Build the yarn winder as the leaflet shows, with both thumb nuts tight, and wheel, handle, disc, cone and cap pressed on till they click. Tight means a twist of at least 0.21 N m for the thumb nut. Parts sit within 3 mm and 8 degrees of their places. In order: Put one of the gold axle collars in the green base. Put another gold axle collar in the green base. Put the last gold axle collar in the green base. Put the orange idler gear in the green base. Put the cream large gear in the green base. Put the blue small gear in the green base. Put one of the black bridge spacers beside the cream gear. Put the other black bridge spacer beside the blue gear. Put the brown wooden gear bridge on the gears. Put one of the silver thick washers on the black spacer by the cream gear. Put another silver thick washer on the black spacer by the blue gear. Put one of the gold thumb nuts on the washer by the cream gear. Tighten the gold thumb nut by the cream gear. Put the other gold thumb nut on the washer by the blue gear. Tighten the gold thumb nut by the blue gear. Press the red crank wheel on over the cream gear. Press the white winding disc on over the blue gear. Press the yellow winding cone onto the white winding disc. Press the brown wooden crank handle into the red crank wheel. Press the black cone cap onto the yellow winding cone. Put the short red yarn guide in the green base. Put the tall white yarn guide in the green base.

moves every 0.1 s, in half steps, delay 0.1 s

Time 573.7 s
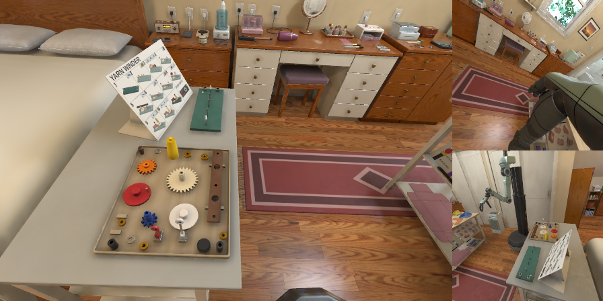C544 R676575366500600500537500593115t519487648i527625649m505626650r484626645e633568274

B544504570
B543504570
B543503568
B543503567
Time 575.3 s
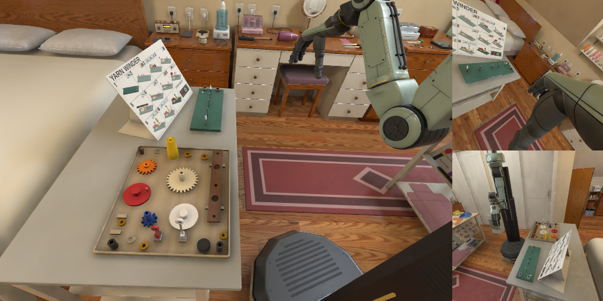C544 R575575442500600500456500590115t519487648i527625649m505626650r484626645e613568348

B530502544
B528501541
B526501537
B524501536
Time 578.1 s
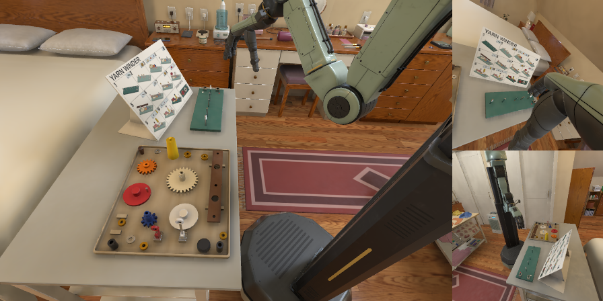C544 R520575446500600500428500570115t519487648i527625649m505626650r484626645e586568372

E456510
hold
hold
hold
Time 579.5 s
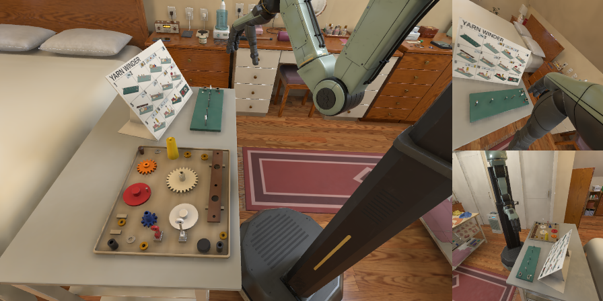C544 R523575464500600500436500577115t519487648i527625649m505626650r484626645e581568384

B538498451
B530498461
B518499476
hold
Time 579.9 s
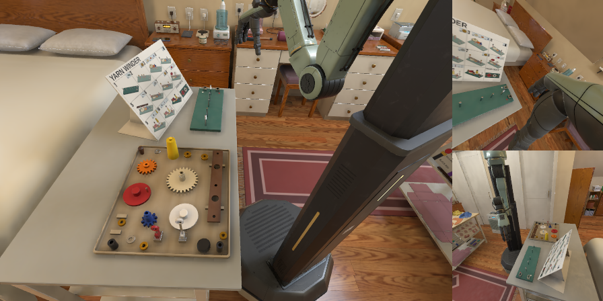C544 R530576488500600499448501585115t519487648i527625649m505626650r484626645e576568400

R499496492
R499496492
hold
hold
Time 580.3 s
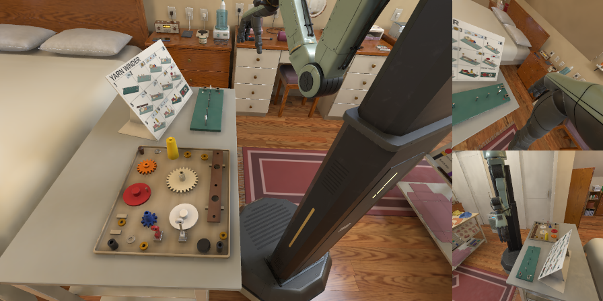C544 R532575489500600500449500586115t519487648i527625649m505626650r484626645e576568402

hold
hold
hold
hold
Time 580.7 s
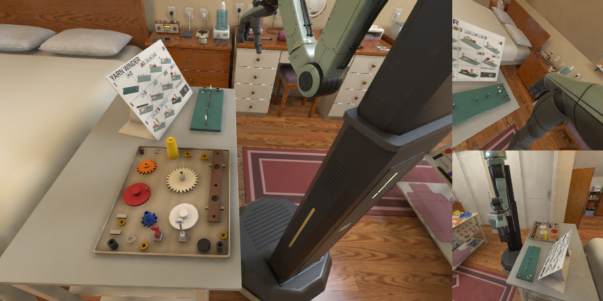C544 R531575490500600500449500586115t519487648i527625649m505626650r484626645e576568402

Ri498500500m500489500r500496501
Ri496500500m500459491r499473498
Ri494500499m501435465r501432476
Ri494500499m503442447r503430446
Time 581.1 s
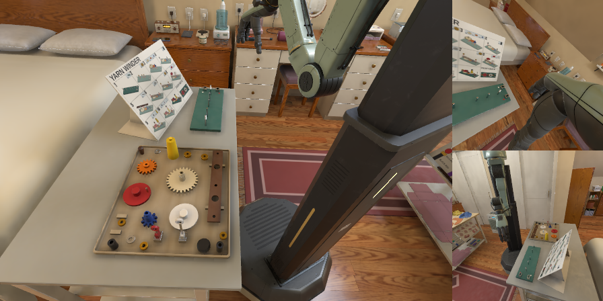C544 R531575490500600500449500586111t519487648i525625649m505610649r484618646e576568402

Rm501469455r504455439
Rm500491474r502488458
Rm501497492
Rm501500495
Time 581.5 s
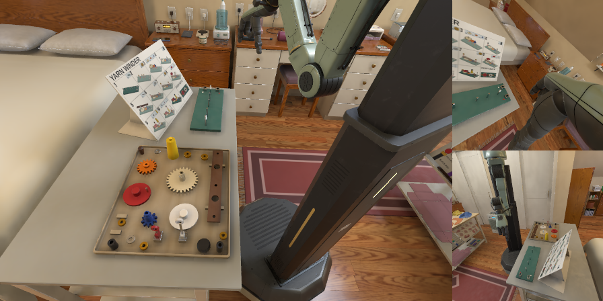C544 R531575490500600500449500586083t520487647i520625648m507553595r487548584e576568402

Rm501500497
R495500496t500502501i500491502
R485504487t500506501i500488502
R471508476t500509501i500486501
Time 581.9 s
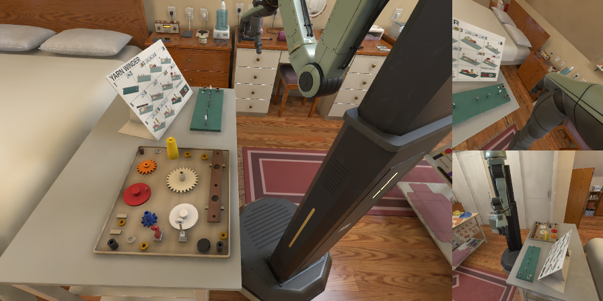C544 R531575489500600500449500586081t520487648i519623649m508552590r486549580e576568401

R455512463500498500500t500511501i500488500
R445516450t500509501i500489500
R439520439t500506499i500490495
R434522432500498500500t500505498i501489489
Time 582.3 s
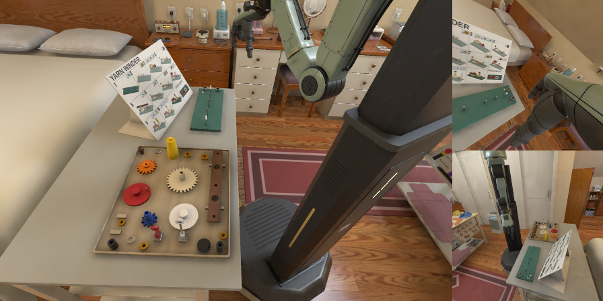C544 R522578482501600500448500586060t520500650i520606650m508552590r486549580e576569397

R435522428t500507499i502490484
R437524425499498502500t500509499i502491485
R440524422t500509495i502491491
R447526417499496502500t500511488i501491497
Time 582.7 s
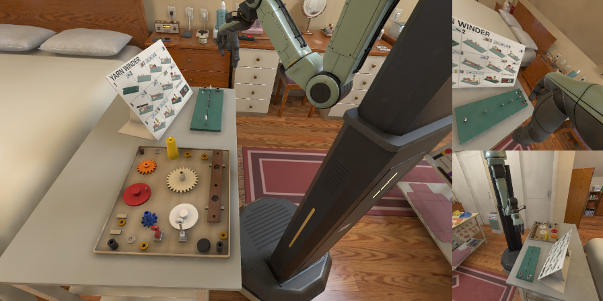C544 R507583466501600500447500585045t520507648i522591634m508552590r486549580e580569391

R452526414t502511482i501495500
R456526412t502511485i501495500
R463526410499498502500t502510491i501496500
R468526406499496502500t500510497
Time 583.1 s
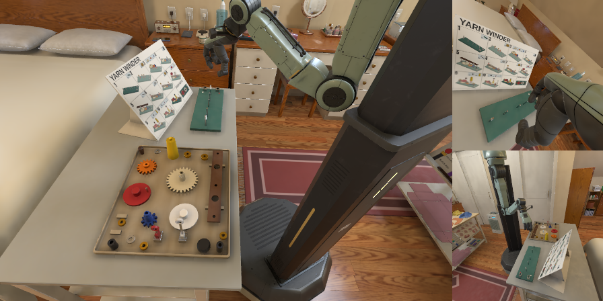C544 R496589447501600501446500584026t522522632i523583631m508552590r486549580e585569388

R477528403t500508499i500498500
R484528404t500504500
R492526403497496500500
R498528402
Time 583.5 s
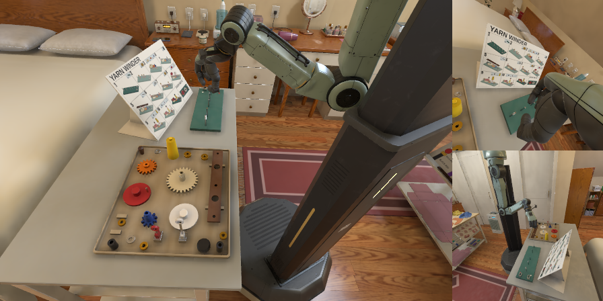C544 R491594425500600501445499583014t522532629i523579630m508552590r486549580e590569389

R505528403497498500500t500501499i500497499m500500499r500500498
R511526402497498500500t500501500i499500500m500501500r500500499
R519526402497496500500t500501499i500499499m500500499
R525526404t500501500i500502500m500500501
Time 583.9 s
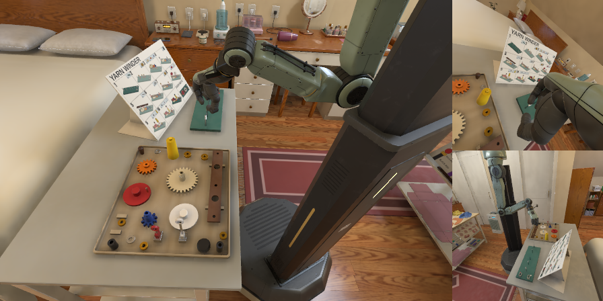C544 R491600404500600501443499582013t522533628i523578630m508552589r486549579e594568393

R528524406
R532524407497498497500t500500501i500501501
R537524411
R538522417497498497500
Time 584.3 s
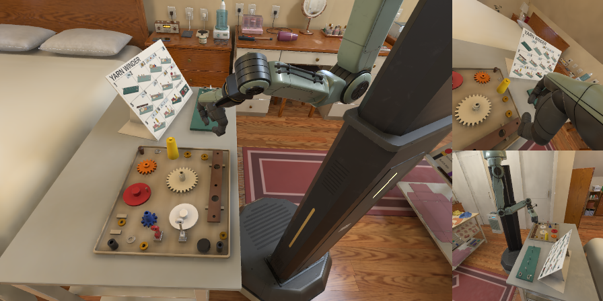C544 R497606382499600502442498581013t522534628i523579630m508552590r487549579e594568398

R536518428
R532514443
R524510458497498497500
R516508472
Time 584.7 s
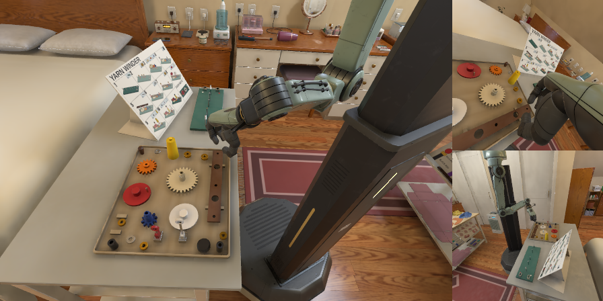C544 R505610366499600502441498581013t522534629i523579631m508552590r487549579e590568400

R507504485
hold
hold
R488502490498494499500t500501500i500499500
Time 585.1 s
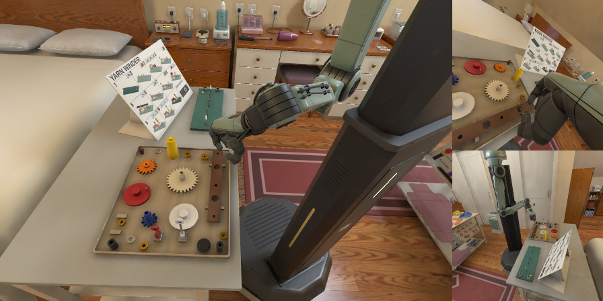C544 R507611362499600501441499580013t522534629i523579631m508552590r487549579e589568400

R472506477498488499500t500502499i500498499m500500499
R458510463500484500500t501505498i501495498m500500498r500500499
R447512451500478500500t500500499i500499500m500500499r500500501
R436514442500472500500t500503499i500497499m500500499r500500499
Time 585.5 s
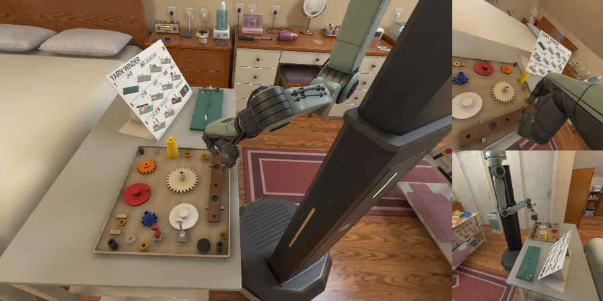C544 R502612358500600500434500575010t522536628i524577630m508552589r487549579e586569397

R429516436500470500500t500498501i500501501m500500501r500500501
R425518433499470502500t500500501i500498500
R424518432499468502500t500499501i500501501
R424516432499468502500
